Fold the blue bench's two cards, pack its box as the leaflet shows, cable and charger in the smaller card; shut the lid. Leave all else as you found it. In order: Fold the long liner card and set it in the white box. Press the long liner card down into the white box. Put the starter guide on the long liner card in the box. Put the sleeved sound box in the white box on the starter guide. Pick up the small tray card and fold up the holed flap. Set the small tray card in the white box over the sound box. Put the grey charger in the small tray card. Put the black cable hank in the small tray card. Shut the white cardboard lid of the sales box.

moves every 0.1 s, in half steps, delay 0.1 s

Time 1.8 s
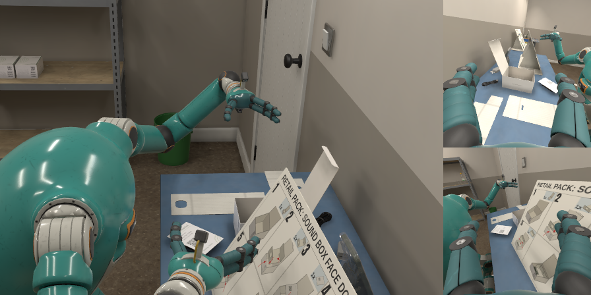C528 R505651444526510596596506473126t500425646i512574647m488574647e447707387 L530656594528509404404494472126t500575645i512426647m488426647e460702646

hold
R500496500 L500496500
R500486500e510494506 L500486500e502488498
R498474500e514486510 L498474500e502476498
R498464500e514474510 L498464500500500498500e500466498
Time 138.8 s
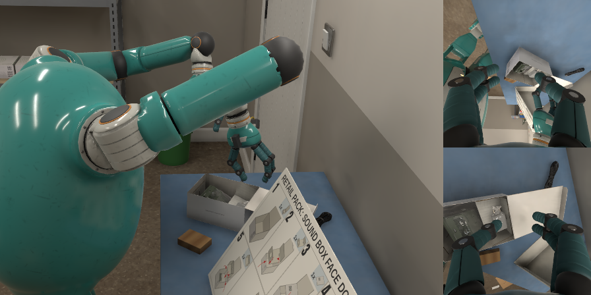C528 R537677549530595491583469453051t500465645i512534647m488534646e534583492 L495664592504590457600500508059t500539645i512462646m488462647e426637641

R616504500520512514500
R618510500518512514500
R612528501517514516500
R600550501517514516500
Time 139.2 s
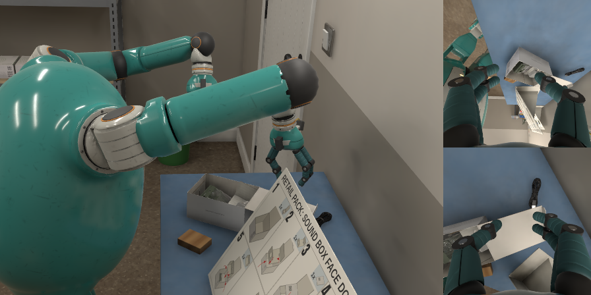C528 R561680549518598501580486442052t500465645i512534646m488534646e540592481 L495664592504590457600500508059t500539645i512462646m488462647e426637640

R593572501517514516500
R581580501515512515500
R547554501511508508500
R514518501
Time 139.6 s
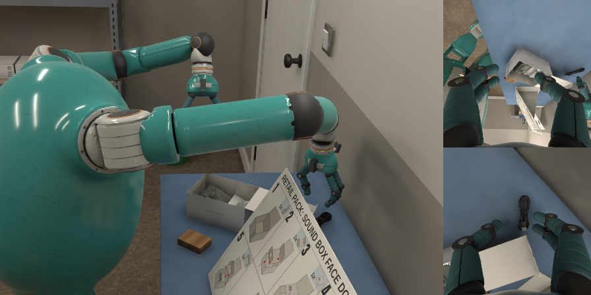C528 R577694548508599510576500435052t500465645i512534647m488534646e543607481 L495665592504590457600500508059t500539645i512462646m488462647e426638640

R500500502
hold
R498504498
R501512486500508500500
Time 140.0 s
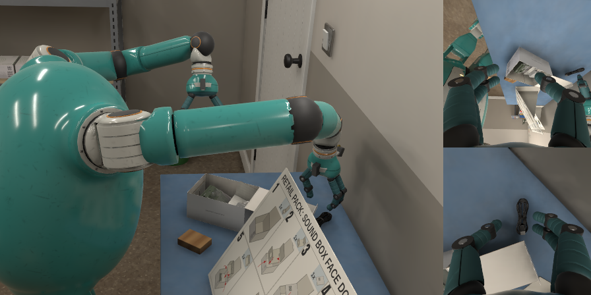C528 R577695549509599511576500435052t500465645i512534646m488534646e543607480 L495664592504590457600500508059t500539645i512462646m488462647e426637640

R503522474500514500500e503498486
R502536478500510500500e503508494
R501542492
R502542500
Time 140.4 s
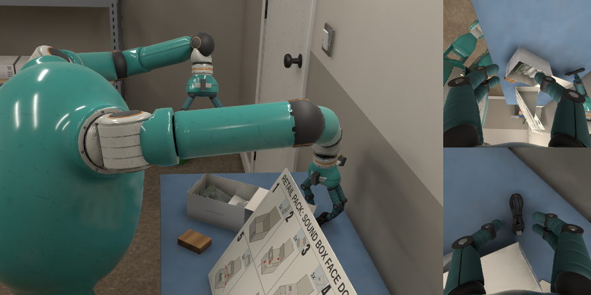C528 R578702544510599510571500430052t500465645i512534647m488534646e544609479 L495665592504590457600500508059t500539645i512462646m488462647e427638641

R502536502
R502530502
R502522500
R500514500
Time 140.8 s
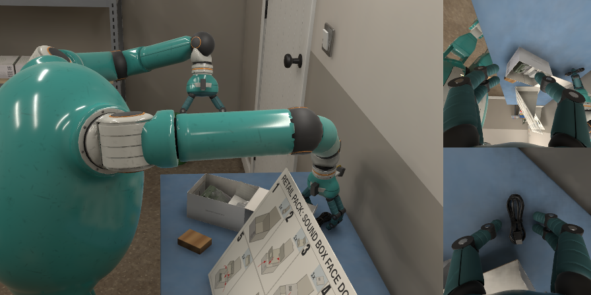C528 R579707545510599510571500430051t500465645i512534647m488533646e544613481 L495664592504590457600500508059t500539645i512462646m488462647e427638641

hold
hold
hold
R498502500502500502500t500504500i500496500m500497501
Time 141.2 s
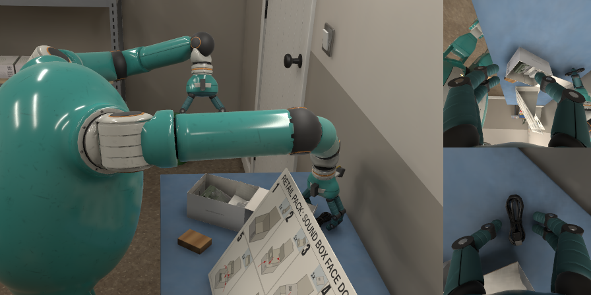C528 R579708545511599509571499430051t500465645i512534646m488533645e544613481 L495665592504590457600500508059t500539645i512462646m488462647e426638641

R498498500i500497500m500499501
R500498500t500511498i500492499m500492500
Rt500519495i500485497m500485498
Rt500523492i500481495m500480495
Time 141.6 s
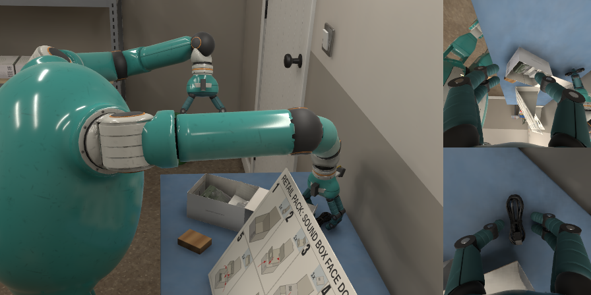C528 R578707545510599510571500430034t500476644i512526646m488527646e544613481 L495665592504590457600500508059t500539645i512462646m488462647e427638641

Rt500520493i500483495m500482495
Rt500518494i500484496m500483496
Rm500484496
hold
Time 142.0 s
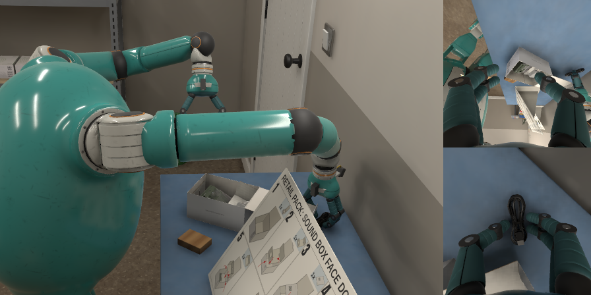C528 R578707545510599510571500430026t500479644i512522646m488523646e544613481 L495664592504590457600500508059t500539645i512462646m488462647e427638641

Rt500519493i500484495
hold
hold
R499484516
R500468535
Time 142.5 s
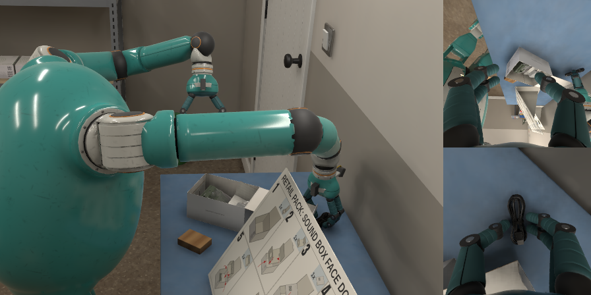C528 R578707545509599510571500430026t500479644i512522646m488523646e544613481 L495664592504590457600500508059t500539645i512462646m488462647e427638641

R493454556
R483450566498498498500
R457444575494486491500
R434446577487474481500
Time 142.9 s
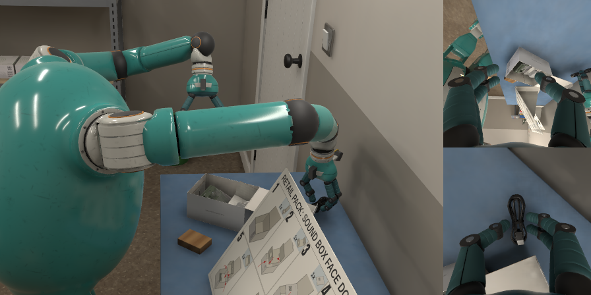C528 R576697558511599510572499431026t500479644i512522646m488523646e541608491 L495664592504590457600500508059t500539645i512462646m488462647e427638641

R416446580484468477500e465444577
R410448579484468477500e456446581
R410446577484468477500
R417452572484470479500
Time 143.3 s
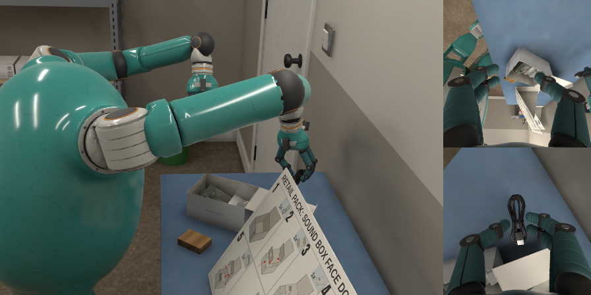C528 R559685574526597503584479451026t500479644i512522646m488523646e532597508 L495664592504590457600500508059t500539645i512462646m488462647e426637641

R447470545490480486500
hold
hold
hold
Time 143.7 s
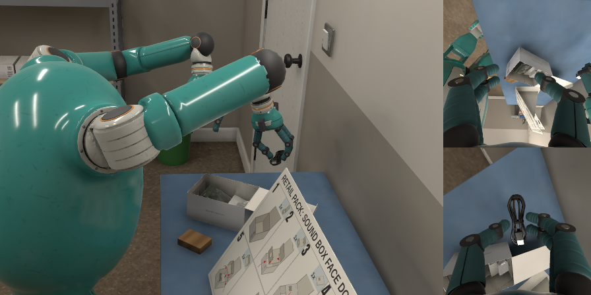C528 R550679582534594501587469462026t500479644i512522646m488523646e528595514 L495665592504590457600500508059t500539645i512462646m488462647e426638641

B499500500
B492499500
B479495500
B465492500
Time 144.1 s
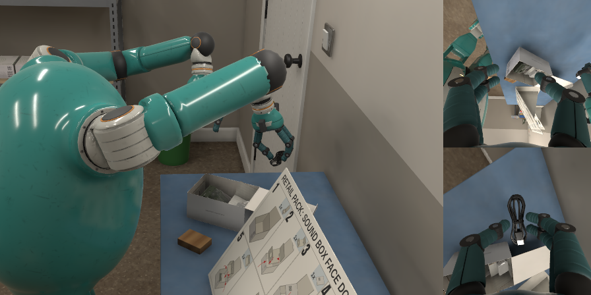C528 R549680582533594500587469462026t500479644i512522646m488523646e525595511 L494665591503590456600500508059t500539645i512462646m488462647e424638638

B453489500
B445487500
B442487500
B444488500
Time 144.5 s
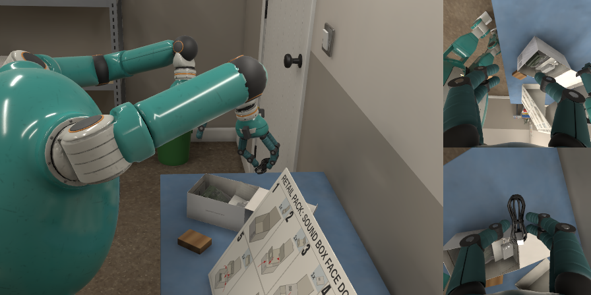C528 R534679565533594501587469462026t500479644i512522646m488523646e510595494 L479664575504590457600500508059t500539645i512462646m488462647e408637621

B451489500
B461491500
B474494500
hold
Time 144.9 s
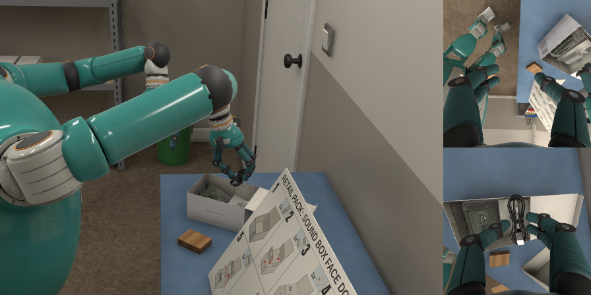C528 R519679550534594501587469462026t500479644i512522646m488523646e497595481 L464664560504590457600500508059t500539645i512462646m488462647e395637608

hold
hold
hold
hold
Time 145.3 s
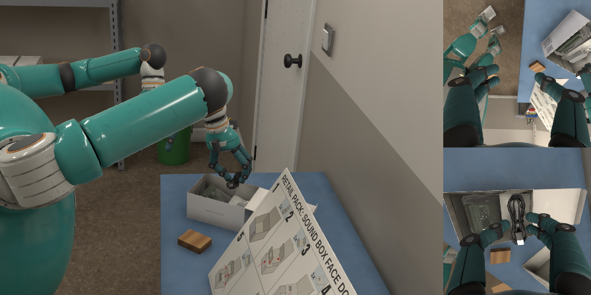C528 R520680550533594501587469462026t500479644i512522646m488523646e497595481 L464665560503590457600500508059t500539645i512462646m488462647e395638608

hold
hold
hold
hold
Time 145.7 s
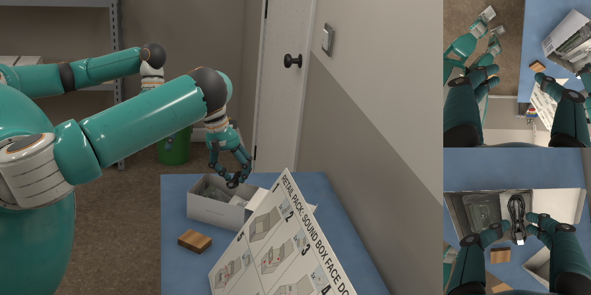C528 R519680550533594501587469462026t500479644i512522646m488523646e497595481 L464665560504590457600500508059t500539645i512462646m488462647e395637608

hold
R505526495
R514550490
R514556490
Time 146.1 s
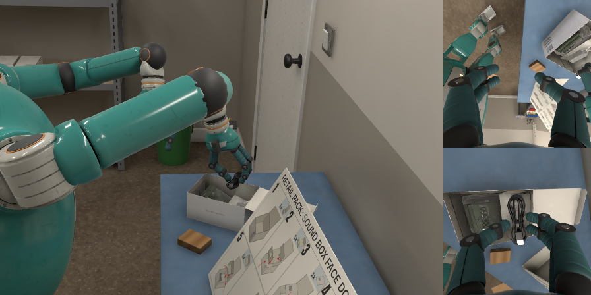C528 R520683549533594501587469462026t500479644i512522646m488523646e498598481 L464664560504590457600500508059t500539645i512462646m488462647e395638608

R511544494
R507534495
R505524497t500515494i500488497m500488497
Rt500505498i500496499m500496499
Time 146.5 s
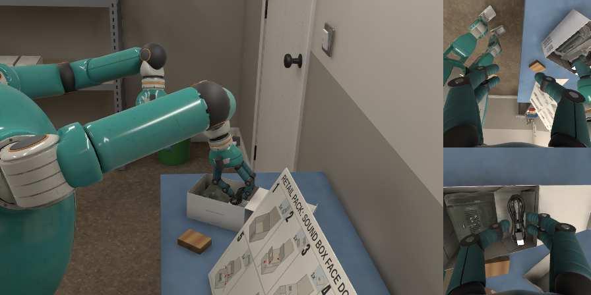C528 R522692548533594501587469462026t500479644i512522646m488523646e499603481 L464664560504590457600500508059t500539645i512462646m488462647e395637608

R500504500t500499500i500501500m500501500
R498500502t500498500i500502500m500502500
R496498501t500498500i500502500m500502500
hold
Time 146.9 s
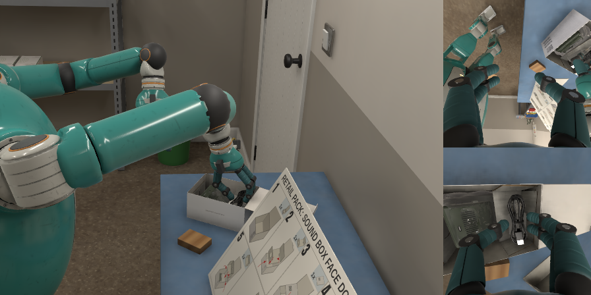C528 R522693548533594501587469462031t500477644i512524646m488525646e498603482 L464664560504590457600500508059t500539645i512462646m488462647e395637608

R498494502
R498480502t500497501i500501500
R495460503t500497501
R489440504t500497501i500502500m500501500
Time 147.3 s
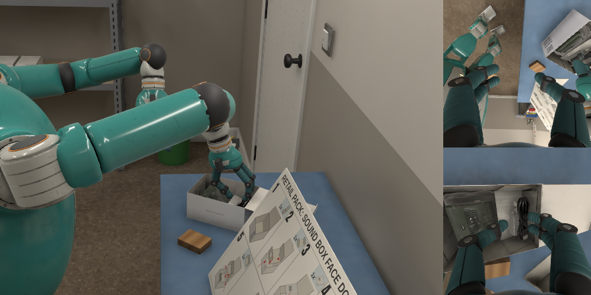C528 R521690548533594501587469462034t500475645i512525646m488526646e498600481 L464665560504590457600500508059t500539645i512462646m488462647e395637608

R485434505
R489454504t500498500
R496486501
hold
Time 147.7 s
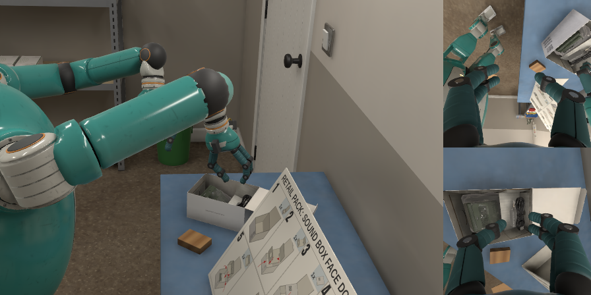C528 R519679549533594501587469462037t500473645i512527646m488527646e497595480 L464664560504590457600500508059t500539645i512462646m488462647e395638608

hold
hold
B503503501
B508507504
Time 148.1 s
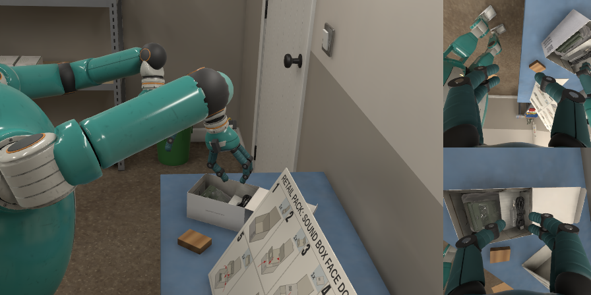C528 R519679549533594501587469462038t500472645i512527646m488527646e498595481 L464664560504590457600500508059t500539645i512462646m488462647e395638608

B514512507
B520517510
B525521512
B529526515
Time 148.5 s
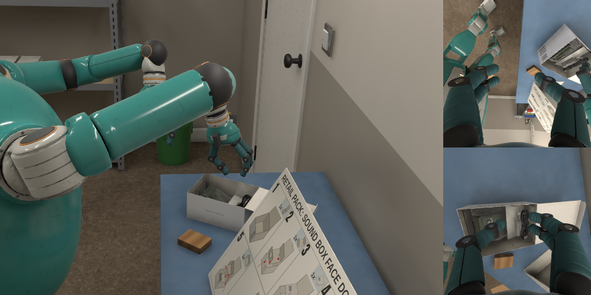C528 R520679563533594502588469465038t500472645i512527646m488527646e500595494 L464664572505590457599500511059t500539645i512462646m488462647e395637619

B533529517
B536532519
B539535520
B542537521
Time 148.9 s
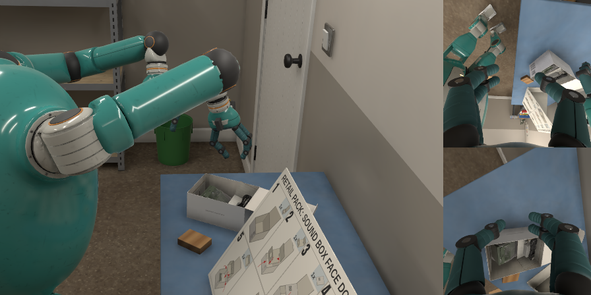C528 R520679590533594504590469470038t500472645i512527646m488527646e504595520 L464664596507590457599500517059t500539645i512462646m488462647e392637638

B543538522
B543539522
B542538521
B542537521
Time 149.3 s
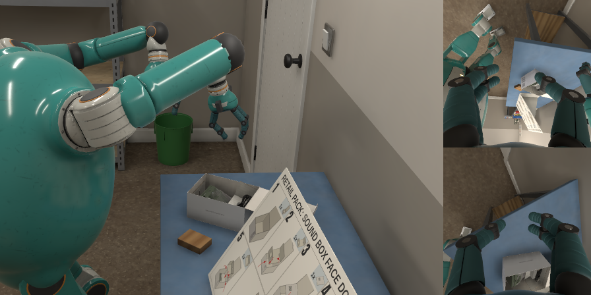C528 R518679622533594506592469476038t500472645i512527646m488527646e508595551 L462665625510590458597500523059t500539645i512462646m488462647e388638662

B540535521
B537533519
B534530517
B530527516
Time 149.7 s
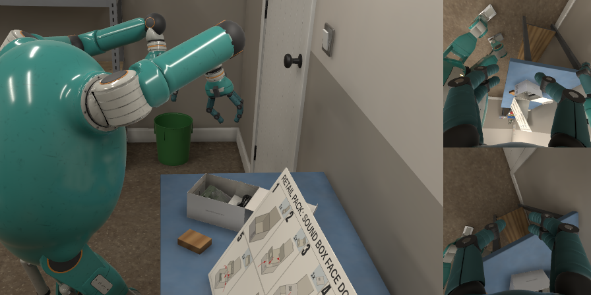C528 R515680651533594507593469481038t500472645i512527646m488527646e509595579 L459665650512590458596500528059t500539645i512462646m488462647e382638683

B526523514
B521518510
B516513507
B510508505
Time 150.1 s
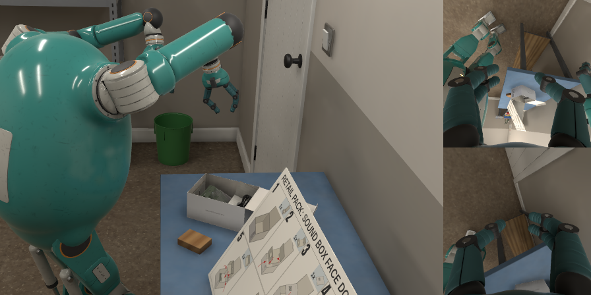C528 R513680667532594508594469484038t500472645i512527646m488527646e509595595 L457665664514590459595500532059t500539645i512462646m488462647e379638695

hold
hold
hold
hold
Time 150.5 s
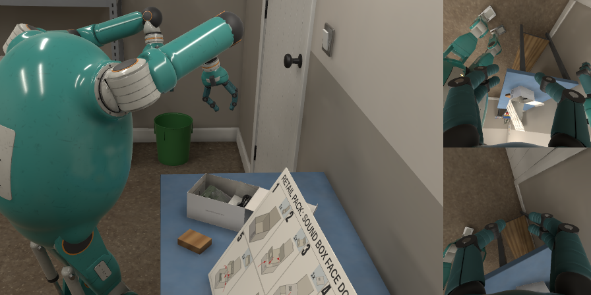C528 R513679668532594509594469484038t500472645i512527646m488527646e509595596 L457664665514590459595500532059t500539645i512462646m488462647e379637696

hold
R523508455486504507500t500503500i500498500m500498500
R543516407474510514500t500511500i500489500m500489500
R555520386467512518500t500511500
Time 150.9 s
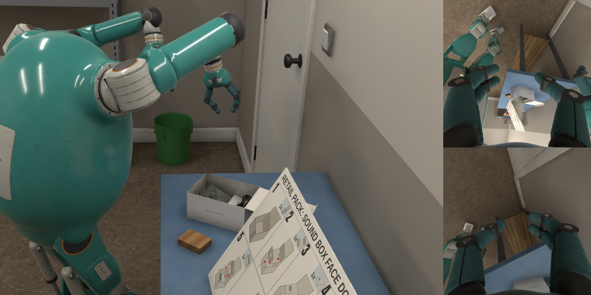C528 R517681659528596499595473484032t500475645i512525646m488524646e513595592 L456665665514590459595500532059t500539645i512462646m488462647e379637696

R553520390467512518500t500511500i500489500m500489500
R550520391467512518500t500502500i500499500m500499500
R550522391467512518500t500509497i500493498m500493498
R554522388467512518500t500504500i500496500m500496500e531518461
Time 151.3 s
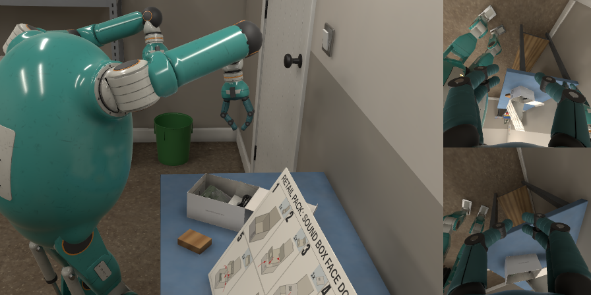C528 R527686634513596474596482481014t500485645i512516646m488516646e522598581 L457664665514590459595500532059t500539645i512462646m488462647e378637696

R553522390467512518500
R550520391467512518500t500498501i500500501m500501501
R551522389466512517500t500507497i500494498m500494498
R554524388466512517500t500500501i500499500m500499500
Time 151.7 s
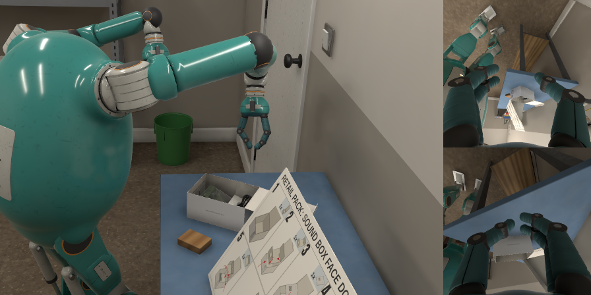C528 R538690609497587451596490475006t500488644i512512646m488512646e528603573 L457664665514590459595500532059t500539645i512462646m488462647e378638696

R553524390467510518500t500505498i500496498m500496498
R552524392467510518500t500510496i500492497m500492497
R552524387467512518500t500498501i500501501m500501501e509544484
R552524387467512518500
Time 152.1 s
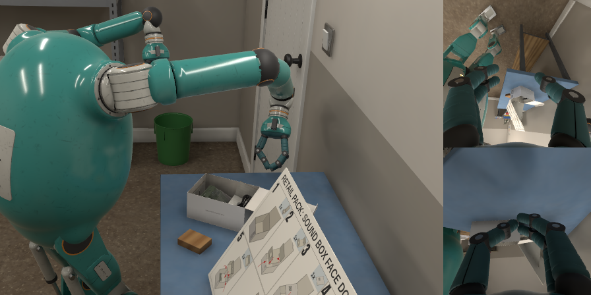C528 R549695585480572433595496468000t500495642i512506644m488506644e531613568 L457664665514590459595500532059t500539645i512462646m488462647e378637696

R551524389468510516500
R544526390468510516500
R534520397474508514500
R511512408483504508500
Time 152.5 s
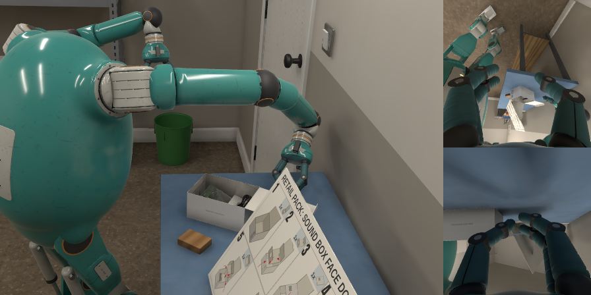C528 R558699561467553422592500461005t500489645i512510646m488510646e532626564 L457665665514590459595500532059t500539645i512462646m488462647e379637696

R489502424
R489474447
R500446462
R504420482
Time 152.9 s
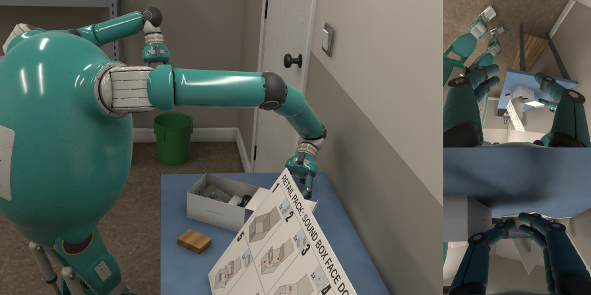C528 R556694548466550420592500461005t500488645i512510646m488510646e536618553 L457664665514590459595500532059t500539645i512462646m488462647e378637696

R495406497e503426470
R475400511e497422474
R456406519
R436422528
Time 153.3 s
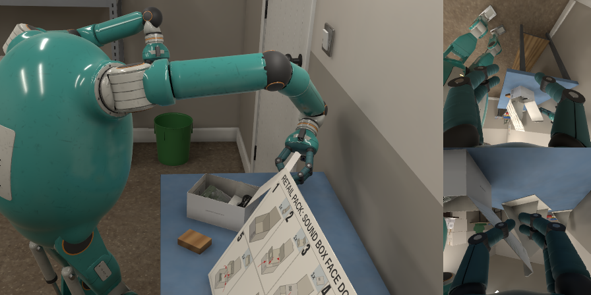C528 R551673549466551421592500461005t500488645i512511646m488510646e535601546 L457664665514590459595500532059t500539645i512462646m488462647e378637696

R421442532
R410460533
R404480531505502498500
R401496525525502489500e491462463
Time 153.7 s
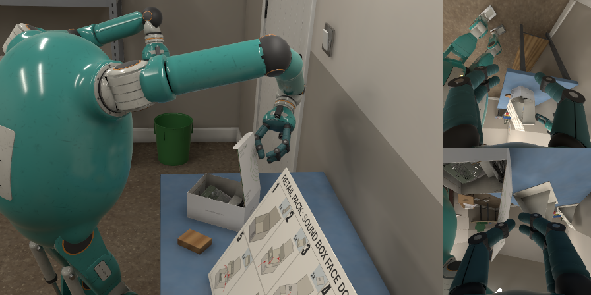C528 R533665556467552421592500461005t500488645i512511646m488510646e534594543 L457665665514590459595500532059t500539645i512462646m488462647e378637696

R404506517541502482500e488458435
R409520511535502487500e491474452
R415534507518502495500
R427542506
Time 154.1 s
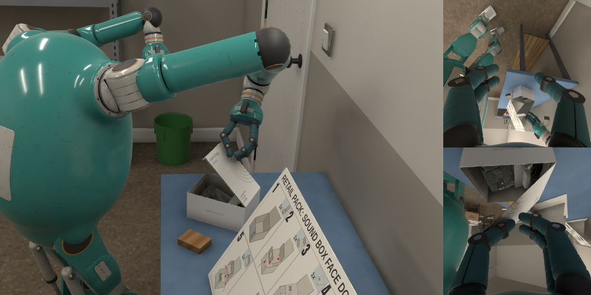C528 R513669559473570434592500461005t500488645i512511646m488510646e532588535 L456664665514590459595500532059t500539645i512462646m488462647e379637696

R436546506
R446548503
R455546501
R471540500
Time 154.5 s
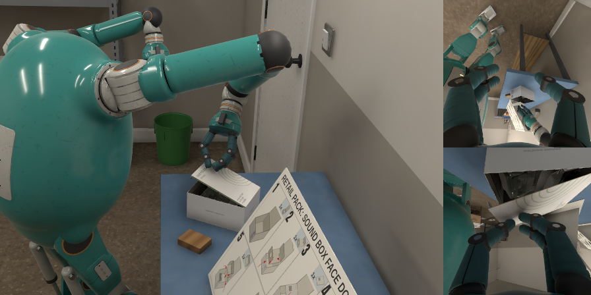C528 R501679560473570435592500461005t500488645i512511646m488510646e534593541 L457664665514590459595500532059t500539645i512462646m488462647e379637696

R487532500
R495524502
R499518502
R499512502
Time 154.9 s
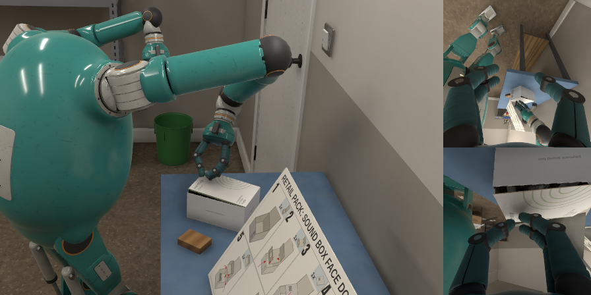C528 R499685560472571435592500461005t500488645i512511646m488510646e534596544 L457664665514590459595500532059t500539645i512462646m488462647e379637696

R500508500
R500508500
R500510500
R500508500e499500506
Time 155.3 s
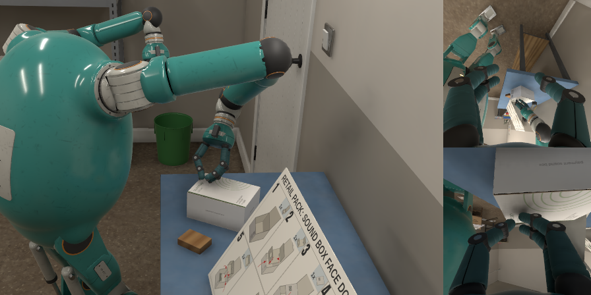C528 R499686560472571435592500461005t500488645i512510646m488510646e534597545 L457664665514590459595500532059t500539645i512462646m488462647e379637696

R500510500e499500506
Ri500501501
hold
hold
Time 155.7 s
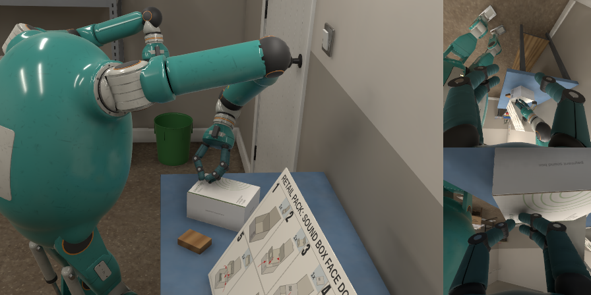C528 R500687560473570434592499461005t500488645i512510645m488510646e534596546 L457665665514590459595500532059t500539645i512462646m488462647e378637696

Ri500502502
Rt500495500i500507502m500505500
R500504500t500486500i500517502m500514500
R500502500t500483500i500525502m500517500
R502498501i500527502
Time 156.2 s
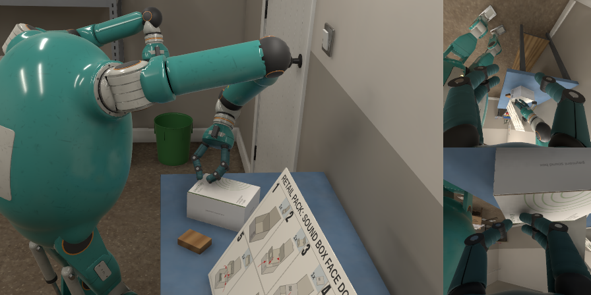C528 R499686560472571435592499461025t500477645i512518645m488521646e534596545 L457665665514590459595500532059t500539645i512462646m488462647e378637696

R503494499i500524501
R501492498t500498500i500516500
R498490499i500502500
R500490500i500491500
